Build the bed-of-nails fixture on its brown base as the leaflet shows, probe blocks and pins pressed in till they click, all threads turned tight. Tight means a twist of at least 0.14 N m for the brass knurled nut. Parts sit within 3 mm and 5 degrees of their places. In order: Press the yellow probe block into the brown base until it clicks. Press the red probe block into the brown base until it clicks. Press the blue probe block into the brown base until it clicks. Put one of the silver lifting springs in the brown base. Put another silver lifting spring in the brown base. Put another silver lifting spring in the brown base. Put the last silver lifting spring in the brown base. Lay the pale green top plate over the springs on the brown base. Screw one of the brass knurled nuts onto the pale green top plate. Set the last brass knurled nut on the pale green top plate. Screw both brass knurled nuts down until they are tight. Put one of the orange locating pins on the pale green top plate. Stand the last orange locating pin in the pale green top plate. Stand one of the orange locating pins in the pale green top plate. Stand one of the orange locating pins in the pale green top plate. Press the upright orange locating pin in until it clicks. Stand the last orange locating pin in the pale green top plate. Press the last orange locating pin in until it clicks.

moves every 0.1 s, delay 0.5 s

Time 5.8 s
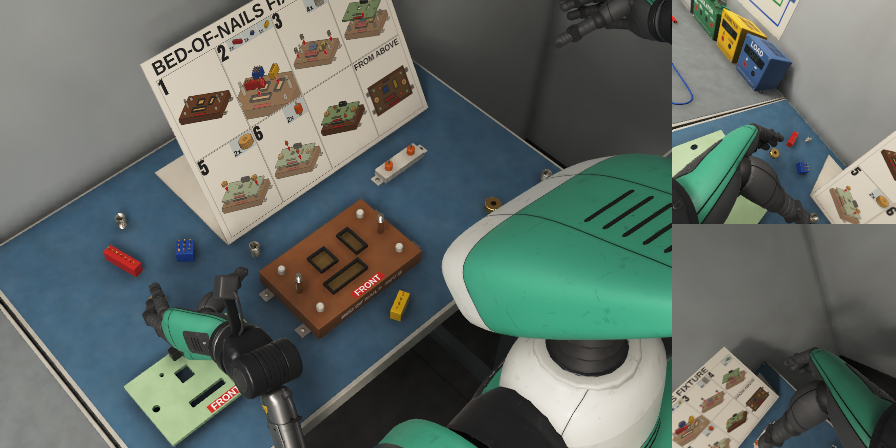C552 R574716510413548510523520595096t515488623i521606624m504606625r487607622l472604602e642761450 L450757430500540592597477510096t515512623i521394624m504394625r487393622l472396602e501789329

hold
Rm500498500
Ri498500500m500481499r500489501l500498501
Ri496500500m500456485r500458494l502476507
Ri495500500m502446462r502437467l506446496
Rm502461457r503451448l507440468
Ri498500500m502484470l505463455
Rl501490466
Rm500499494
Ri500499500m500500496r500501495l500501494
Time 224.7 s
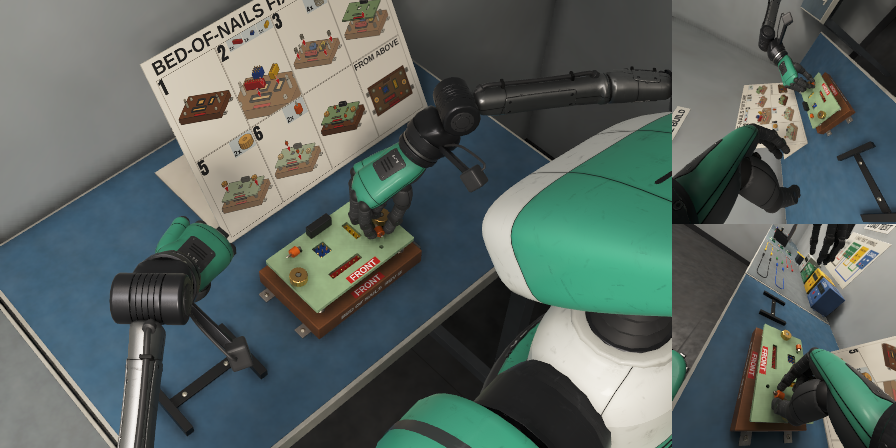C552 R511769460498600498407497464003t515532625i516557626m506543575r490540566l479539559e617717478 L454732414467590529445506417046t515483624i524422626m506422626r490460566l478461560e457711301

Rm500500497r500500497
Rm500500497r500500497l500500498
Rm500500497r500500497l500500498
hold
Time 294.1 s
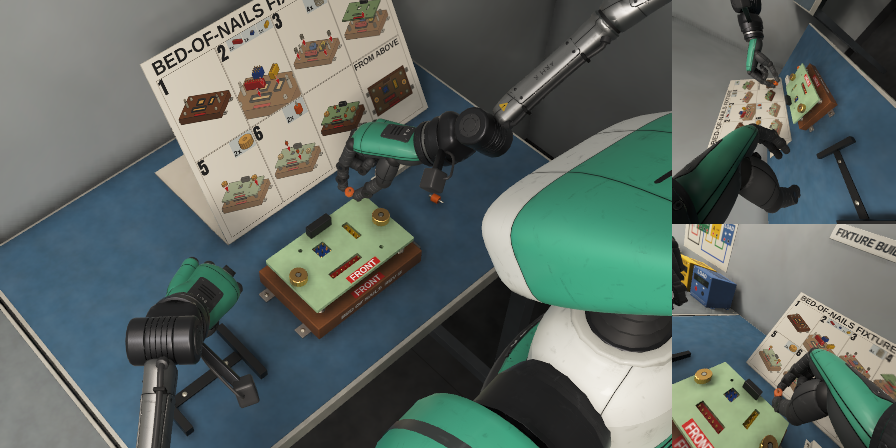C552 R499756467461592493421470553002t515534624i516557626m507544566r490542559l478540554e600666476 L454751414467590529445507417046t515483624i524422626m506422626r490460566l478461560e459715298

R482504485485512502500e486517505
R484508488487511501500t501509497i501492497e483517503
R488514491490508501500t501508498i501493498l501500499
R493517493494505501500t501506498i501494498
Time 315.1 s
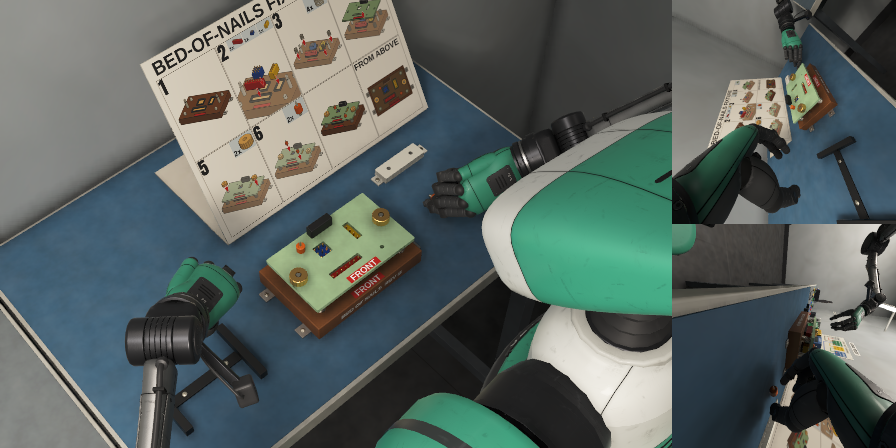C552 R535783485433558546442499418017t515524624i515569626m506543574r490540566l479539560e637693472 L454751414467590529445507417046t515483624i524422626m506422626r490460566l478461560e459715298

Rt500503500i500495500
Rt500505500i500493500
Rt500505500i500493500
Rt500505500i501493500
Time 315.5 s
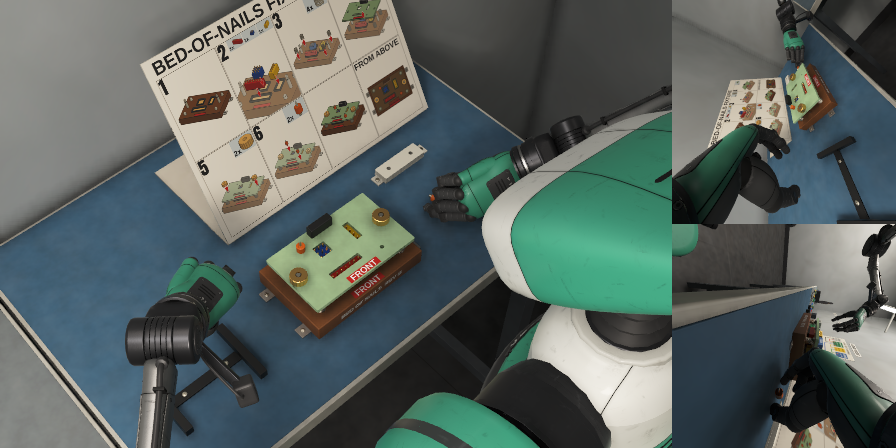C552 R535784485433558546443499418017t515524624i515569626m506543574r490540566l479539560e637694473 L454751414467590529445507417046t515483624i524422626m506422626r490460566l478461560e459715298

Rt500504500i501493500
Rt500504500i501493500
Rt500505500i501493499
Rt500502499i500495498
Rt501507498i501492497m500500499r500500499l500501499
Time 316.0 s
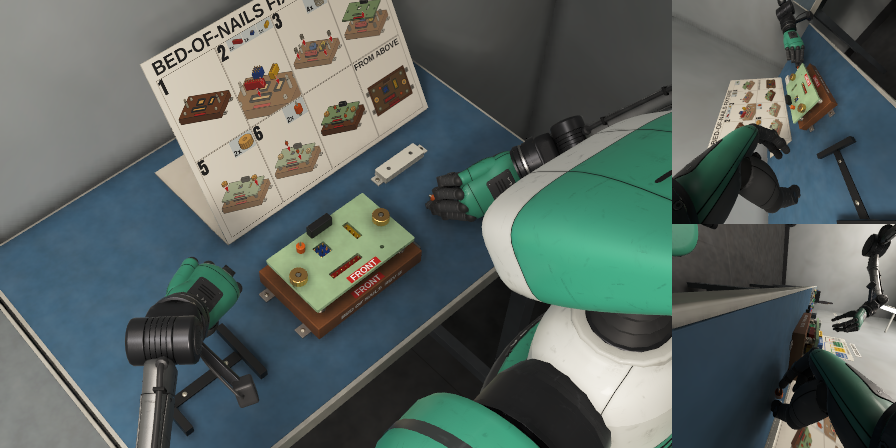C552 R535784485433558546443499418007t515530624i515561626m506543574r490540566l479539560e637694473 L454751414467590529445507417046t515483624i524422626m506422626r490460566l478461560e459715298

Rt501511496i502489496m500500497r500500497l501500497
Rl501500497
Rt502511497m500500497r500500497l501500497
Ri502489496m500500497r500500497l500500497
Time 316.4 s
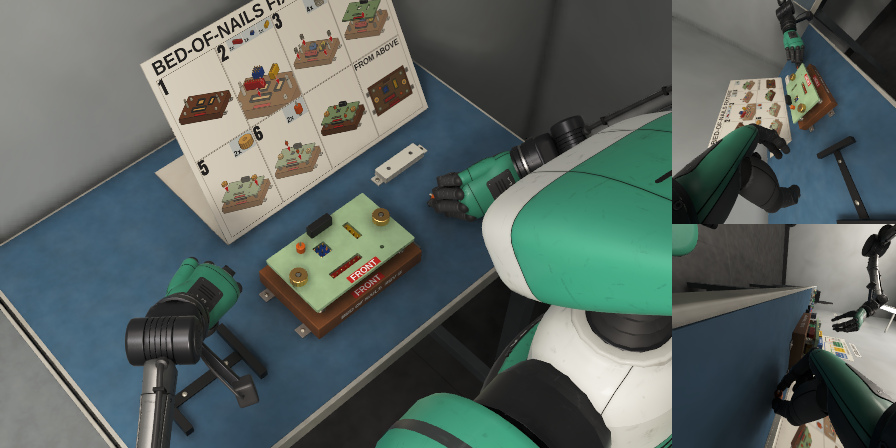C552 R535784485433558546443499418003t515532625i516556626m506543574r490540566l479539560e637694473 L454751414467590529445507417046t515483624i524422626m506422626r490460566l478461560e459715298

Rm500500497r500500497
Rm500500497r500500497l500500498
R500498500
R499487499m500500497r500501497l500501498
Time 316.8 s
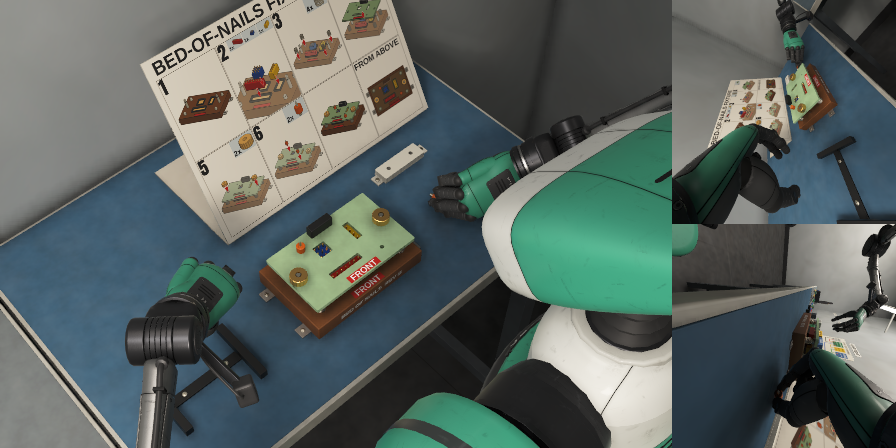C552 R535784485433558546443499418002t515533624i516556626m506544571r490540563l479539556e637694473 L454751414467590529445507417046t515483624i524422626m506422626r490460566l478461560e459715298

R497476497498501499500
R494473495493504497500m500500497
R492478492489507494500m500501498r500501499l500501499
R490484490486508493500
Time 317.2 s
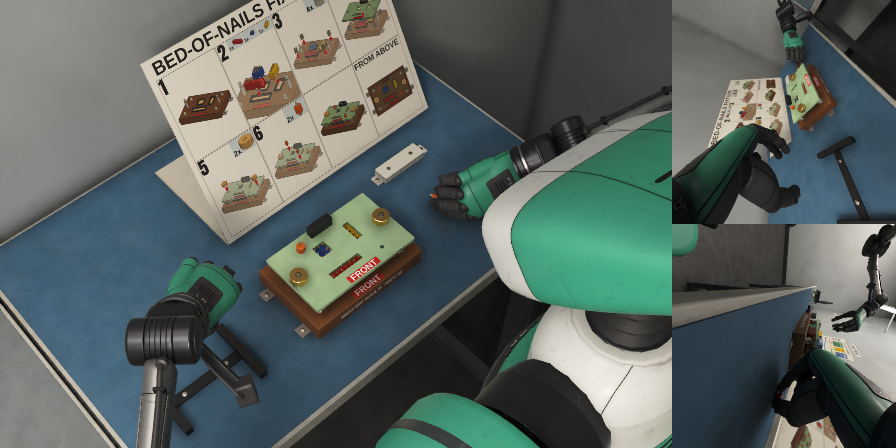C552 R535784485433558546443499418002t515533624i516555626m507544567r490540559l479539554e637694473 L454751414467590529445507417046t515483624i524422626m506422626r490460566l478461560e459715298

R490488489485508493500
R490491489484508494500m500501499r499501499l500501499
R490491490484508494500
R490491490485508494500
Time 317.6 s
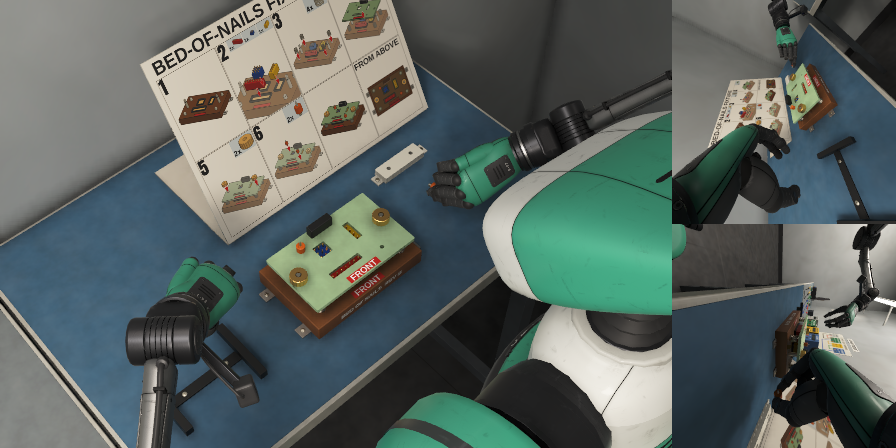C552 R533774483438565544438494422002t515533624i516555626m507544564r490541557l478540552e636684472 L454751413467590529445507417046t515483624i524422626m506422626r490460566l478461560e459715298

R490490490485509493500
R490491490485509493500e474474499
R490491490485508493500e471475498
R490491490485508494500e471476496
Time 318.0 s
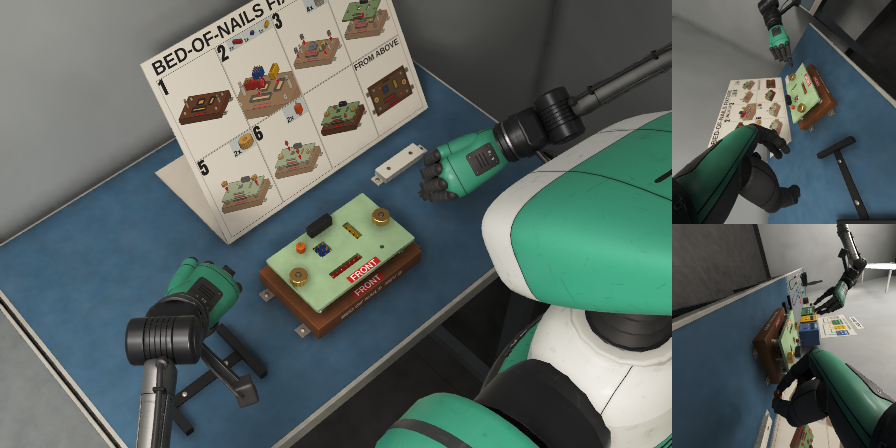C552 R530771479450580534428484433003t515533624i516555626m507545563r490542556l478542551e629676473 L454751414467590529445507417046t515483624i524422626m506422626r490460566l478461560e459715298

R490491491485509494500e471477495
R491492491485509493500e474481494
R491491491485508493500e477485494
R491492491485508493500e479487493
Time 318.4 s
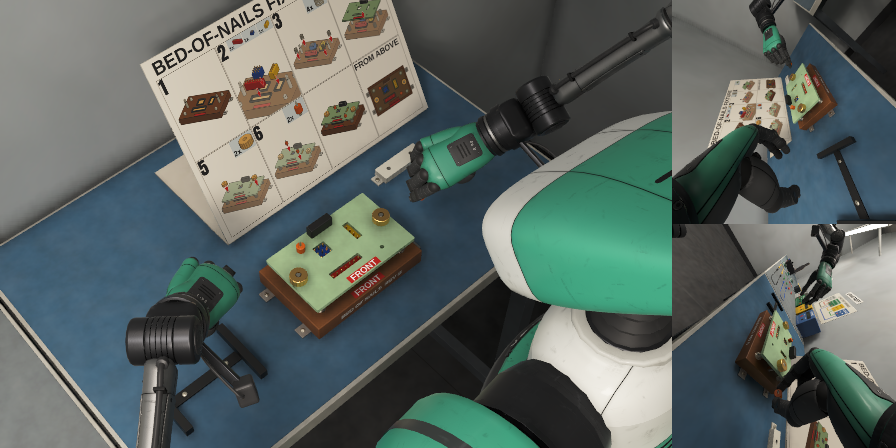C552 R526767474463591521418478447003t515533624i516555626m507546563r490542556l478542551e618666473 L454751414467590529445507417046t515483624i524422626m506422626r490460566l478461560e459715298

R490492491485508494500e480488493
R491492491484509494500e481490494
R491491491484509493500e483491494
R491492491485509493500e483493494
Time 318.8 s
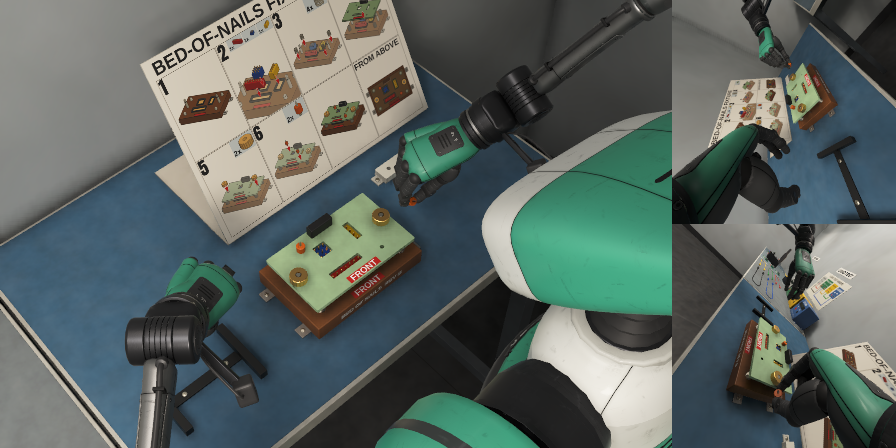C552 R522764470474596504410477463003t515533624i516555626m507546563r490542556l478542551e607657471 L454751414467590529445507417046t515483624i524422626m506422626r490460566l478461560e459715298

R491493491485509493500e489497497
R491492492485508493500e495501500
R492492492484508493500e497503502
R492493492484509493500e497503502
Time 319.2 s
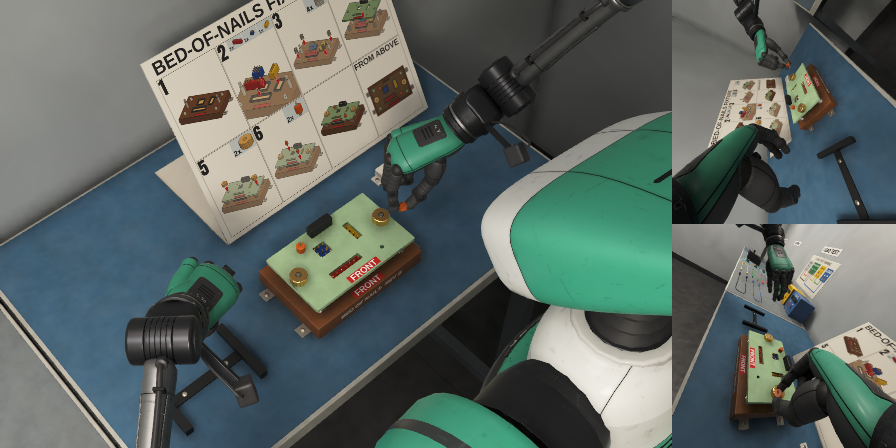C552 R518760465482597484404479480003t515533624i516555626m507546563r490542556l478542551e598652468 L454751414467590529445507417046t515483624i524422626m506422626r490460566l478461560e459715298

R491494491485509494500e496504503
R492501491485509494500e494508506
R492509491486508494500e492513509
R495519495491505496500e498523515
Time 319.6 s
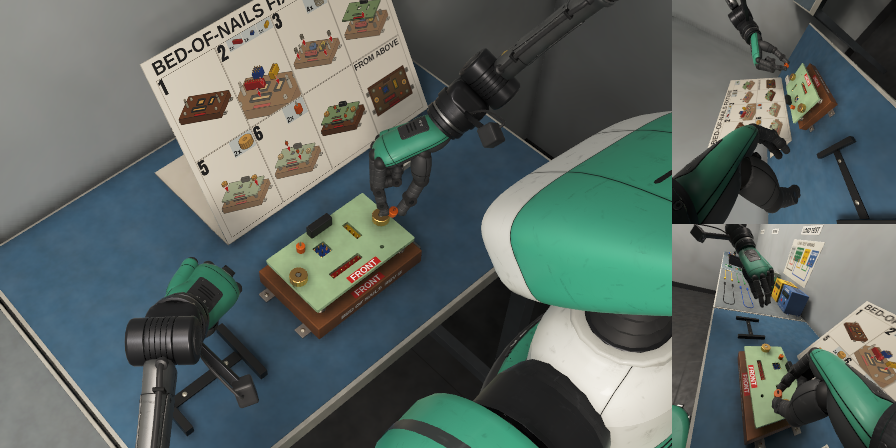C552 R515757461489593465401487496003t515533624i516555626m507546563r490542556l478542551e595652468 L454751414467590529445507417046t515483624i524422626m506422626r490460566l478461560e459715298

R498525498496503498500e502528517
R500519500e505522513
R500510500e505514508
R500504500500500500500e505509505
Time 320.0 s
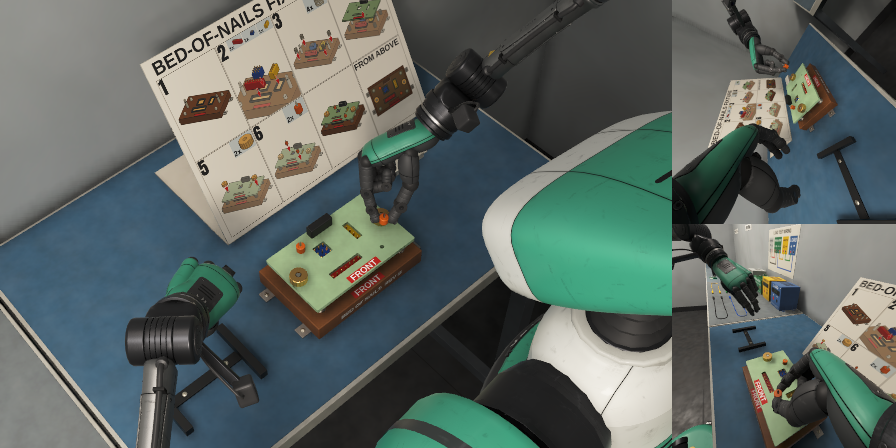C552 R511757456492584446401497511003t515533624i516555626m507546563r490542556l478542551e592655470 L454751413467590529445507417046t515483624i524422626m506422626r490460566l478461560e459715298

R500502500
R500501500
hold
hold
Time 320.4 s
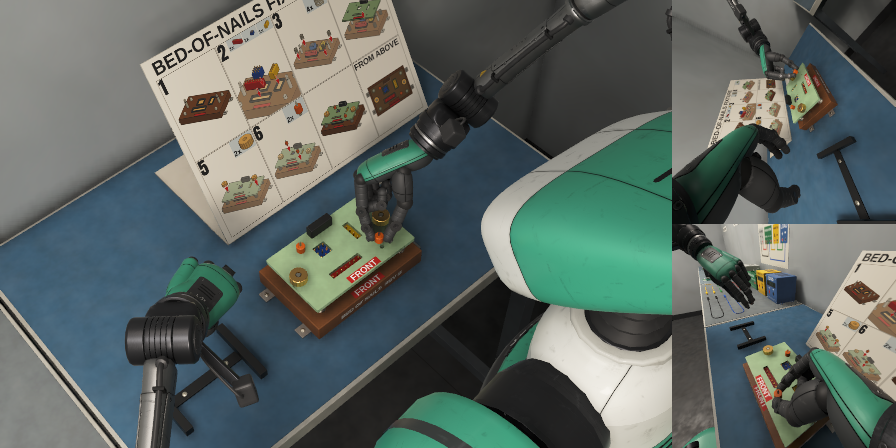C552 R511765456492582443401499513003t515533624i516555626m507546563r490542556l478542551e593664475 L454751414467590529445507417046t515483624i524422626m506422626r490460566l478461560e459715298

hold
Rt502511497i501490497r500501500
hold
hold
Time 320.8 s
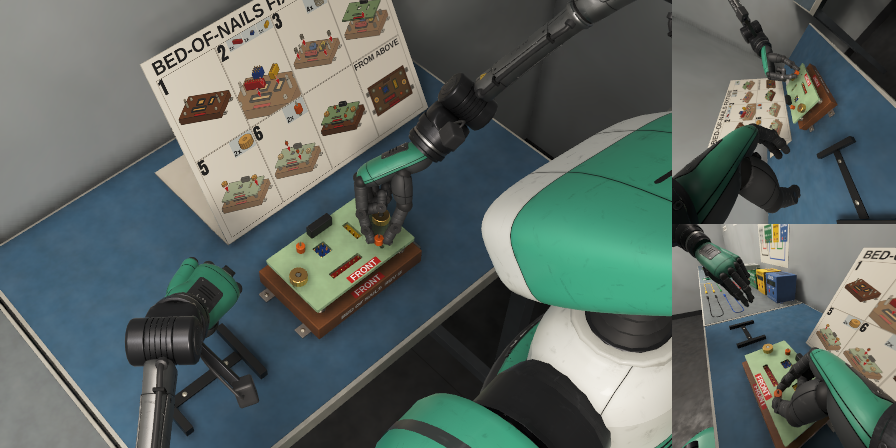C552 R511766456492582443401500513003t515533624i516555626m507546563r490542556l478542551e594666476 L454751414467590529445507417046t515483624i524422626m506422626r490460566l478461560e459715298

hold
R502501502
R504502504501500499500e503501501
R504503504e504504502
R501503502e502504502
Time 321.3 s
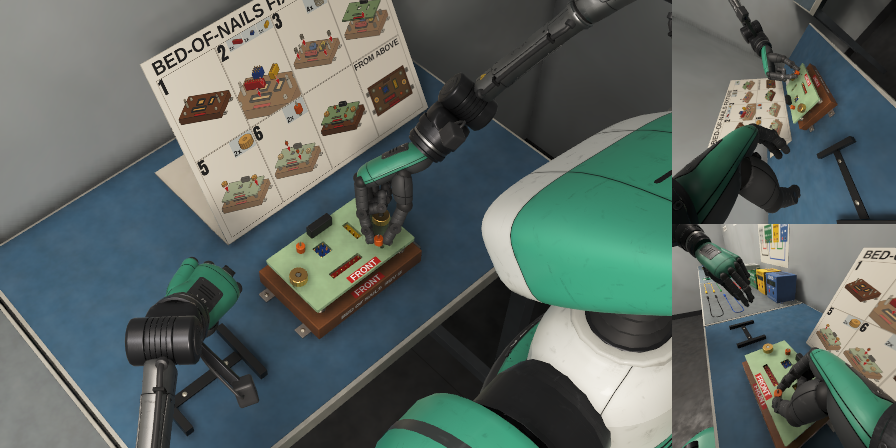C552 R511766456492582443401500513003t515533624i516556626m507546563r490543556l478542551e594666476 L454751414467590529445507417046t515483624i524422626m506422626r490460566l478461560e459715298

R500503500e501504502
hold
hold
hold
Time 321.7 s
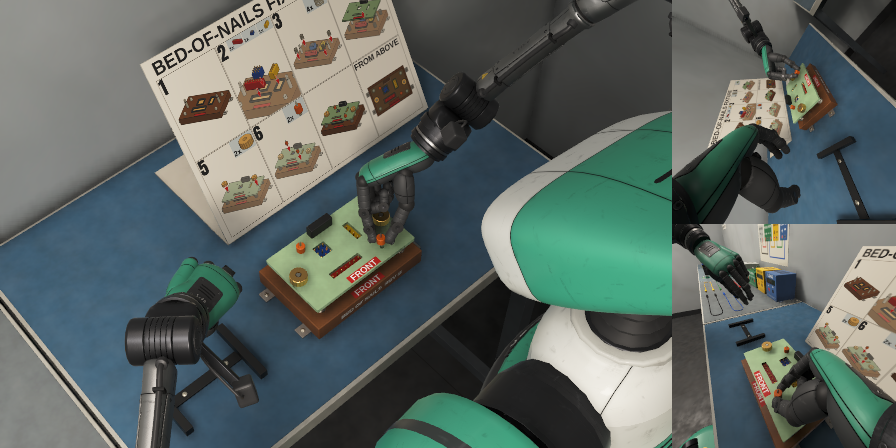C552 R512767457493583444401500513003t516533624i516556626m507546563r490543556l478542551e595666476 L454751414467590529445507417046t515483624i524422626m506422626r490460566l478461560e459715298

hold
R501500500500500503500
R502501500500500505500
R502502500
R501502500
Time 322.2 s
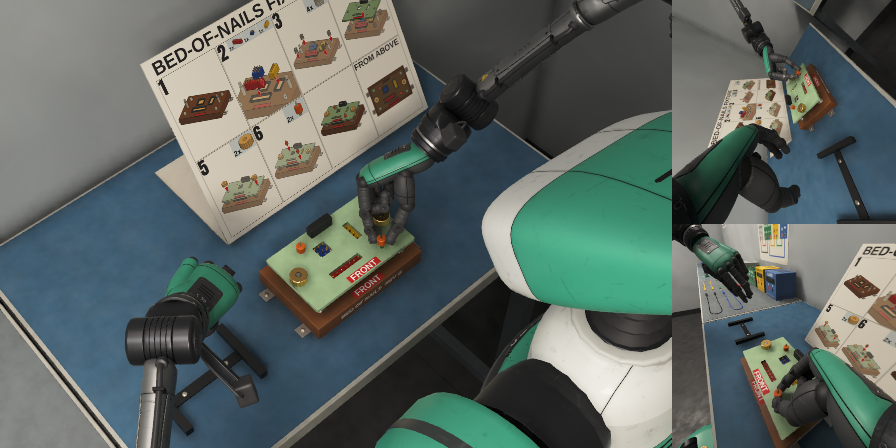C552 R512768457493583444401501513003t516533624i516556626m507546563r490543556l478542551e595667477 L454751414467590529445507417046t515483624i524422626m506422626r490460566l478461560e459715298

R500501500500500501500
hold
hold
hold
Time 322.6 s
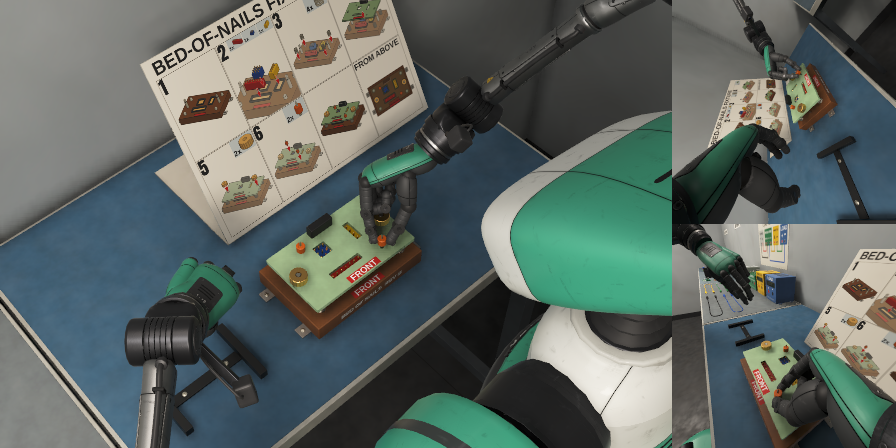C552 R512768457490582444401496513003t516533624i516556626m507546563r490543556l478542551e599670478 L454751414467590529445507417046t515483624i524422626m506422626r490460566l478461560e459715298

R500500500
hold
hold
hold
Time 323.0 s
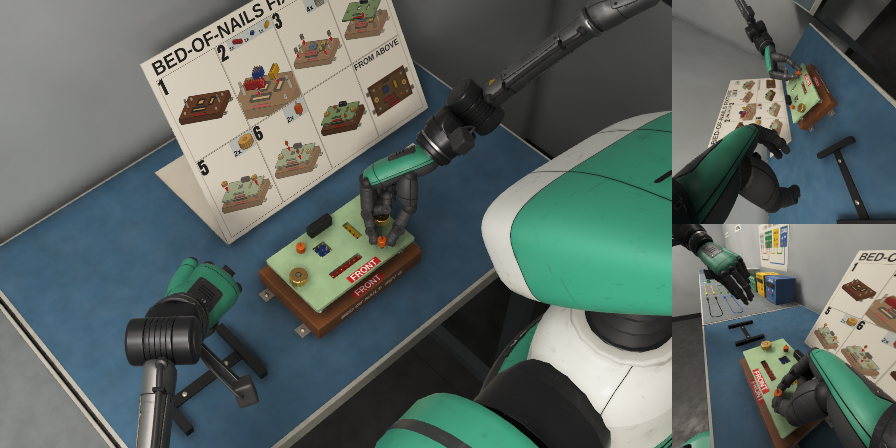C552 R512768457489582444401495513002t516533624i516556626m507546563r490543556l478542551e599671479 L454751414467590529445507417046t515483624i524422626m506422626r490460566l478461560e459715298

R500499500
hold
hold
hold
